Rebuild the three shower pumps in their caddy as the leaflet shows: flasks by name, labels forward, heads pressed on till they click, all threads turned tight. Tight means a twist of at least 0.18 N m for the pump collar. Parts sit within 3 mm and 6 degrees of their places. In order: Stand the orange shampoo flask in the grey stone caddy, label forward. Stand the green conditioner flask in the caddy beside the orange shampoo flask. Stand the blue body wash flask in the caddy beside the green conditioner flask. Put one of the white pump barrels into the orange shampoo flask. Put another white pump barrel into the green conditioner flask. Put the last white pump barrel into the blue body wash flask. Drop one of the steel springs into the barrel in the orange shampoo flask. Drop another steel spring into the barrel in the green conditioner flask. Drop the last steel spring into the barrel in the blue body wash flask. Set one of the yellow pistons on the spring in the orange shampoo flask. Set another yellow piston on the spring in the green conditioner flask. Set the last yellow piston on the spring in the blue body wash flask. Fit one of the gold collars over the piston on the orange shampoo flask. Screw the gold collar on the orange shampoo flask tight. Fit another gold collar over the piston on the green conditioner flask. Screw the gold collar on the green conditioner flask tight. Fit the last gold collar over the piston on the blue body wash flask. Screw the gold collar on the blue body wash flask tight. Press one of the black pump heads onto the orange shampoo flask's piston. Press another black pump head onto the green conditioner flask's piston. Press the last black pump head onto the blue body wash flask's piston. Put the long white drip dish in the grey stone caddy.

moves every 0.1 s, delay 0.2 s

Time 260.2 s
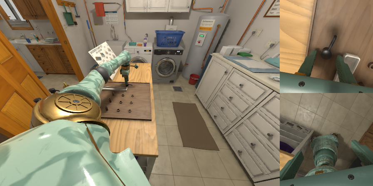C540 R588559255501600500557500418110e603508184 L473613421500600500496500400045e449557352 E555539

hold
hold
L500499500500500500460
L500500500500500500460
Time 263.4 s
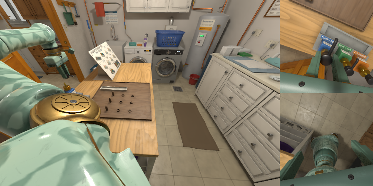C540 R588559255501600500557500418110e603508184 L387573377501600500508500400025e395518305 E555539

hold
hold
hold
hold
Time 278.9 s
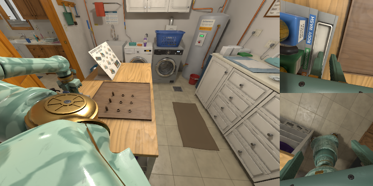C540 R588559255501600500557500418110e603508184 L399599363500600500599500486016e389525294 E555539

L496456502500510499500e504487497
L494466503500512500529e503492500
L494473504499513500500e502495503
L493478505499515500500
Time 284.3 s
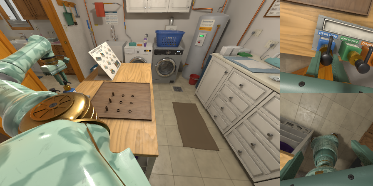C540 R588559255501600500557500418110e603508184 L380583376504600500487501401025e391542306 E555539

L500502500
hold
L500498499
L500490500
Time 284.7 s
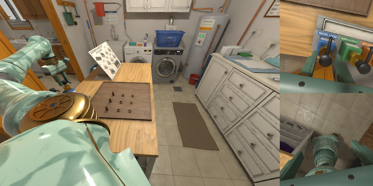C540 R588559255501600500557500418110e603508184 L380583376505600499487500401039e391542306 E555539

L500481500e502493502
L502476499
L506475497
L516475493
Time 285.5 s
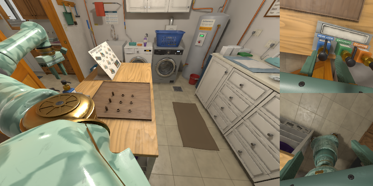C540 R588558254501600500557500418110e603508184 L386569373505600499487500401054e391532304 E555539

L521486491
L512493496
L504498498
hold
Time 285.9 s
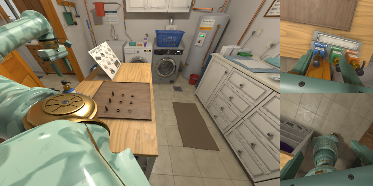C540 R588558254501600500557500418110e603508184 L398561369504600499487500401060e391524299 E555539

hold
hold
hold
hold
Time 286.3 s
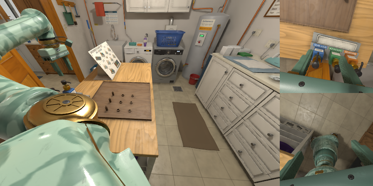C540 R588558254501600500557500418110e603508184 L399560368505600499487500401060e391524298 E555539

hold
hold
hold
hold
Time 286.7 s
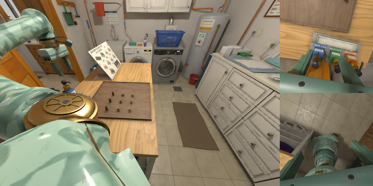C540 R588558254501600500557500418110e603508184 L399560368505600499487500401060e391524298 E555539

hold
hold
hold
hold
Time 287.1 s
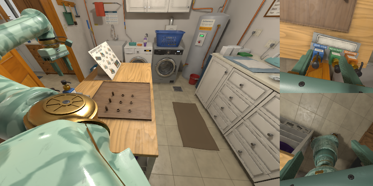C540 R588558254501600500557500418110e603508184 L399560368505600499487500401060e391524298 E555539

done
